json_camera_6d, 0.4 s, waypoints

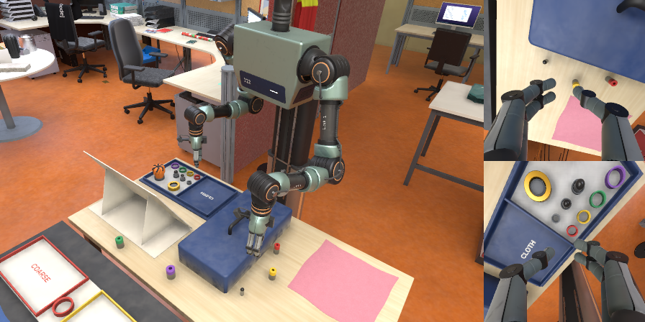R -203 1 1521, -4 81 59, -6 -59 80, 29, tips 0 -23 146, 12 23 147, -12 23 147. L 48 269 1048, -5 85 53, 38 -47 80, 26, tips 0 22 145, 12 -21 146, -12 -21 146. Base. Camera 966, 4 -84 -55
{"right": {"position": [-0.203, 0.001, 1.521], "rotation": [-0.998, -0.003, -0.071, -0.055, -0.593, 0.803], "gripper": 0.029, "thumb": [0.000, -0.023, 0.146], "index": [0.012, 0.023, 0.147], "middle": [-0.012, 0.023, 0.147]}, "left": {"position": [0.048, 0.269, 1.048], "rotation": [-0.925, -0.237, 0.296, 0.376, -0.473, 0.797], "gripper": 0.026, "thumb": [0.000, 0.022, 0.145], "index": [0.012, -0.021, 0.146], "middle": [-0.012, -0.021, 0.146]}, "base": [0.000, 0.000, 0.000]}

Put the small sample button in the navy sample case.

{"right": {"position": [-0.204, 0.003, 1.520], "rotation": [-0.998, -0.003, -0.071, -0.055, -0.594, 0.802], "gripper": 0.029, "thumb": [0.000, -0.024, 0.145], "index": [0.012, 0.023, 0.147], "middle": [-0.012, 0.024, 0.147]}, "left": {"position": [0.006, 0.336, 1.032], "rotation": [-0.868, -0.301, 0.395, 0.496, -0.463, 0.735], "gripper": 0.019, "thumb": [0.000, 0.021, 0.145], "index": [0.012, -0.019, 0.147], "middle": [-0.012, -0.020, 0.147]}, "base": [0.000, 0.000, 0.001]}
